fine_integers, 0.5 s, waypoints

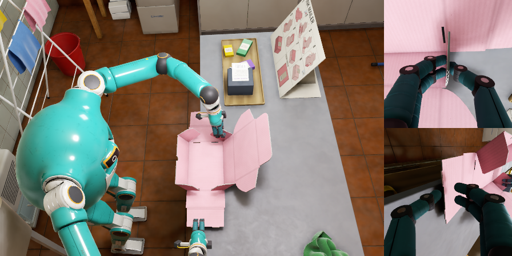R 495 -259 54, -1 71 -70, -1 70 71, 20, tips 0 -19 146, 12 18 147, -12 18 146. L 588 154 68, 19 -11 -98, 14 99 -8, 0, tips 0 6 145, 12 -8 146, -12 -8 146. Base. Camera 570 -673 1386, -7 54 -84, 100 2 -7
49458,-25943,5399,121,-28946,-12083,2000,0,-1919,14564,1152,1783,14655,-1151,1799,14631,58758,15440,6767,1996,29316,-1403,0,0,590,14524,1151,-799,14628,-1152,-833,14638,0,0,0

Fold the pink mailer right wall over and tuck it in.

49463,-25933,5370,114,-28943,-12070,2005,0,-1905,14498,1151,1774,14623,-1152,1778,14606,56857,14964,6007,735,25899,-285,0,0,-1641,13223,1151,904,13819,-1152,818,13805,15,-1,0
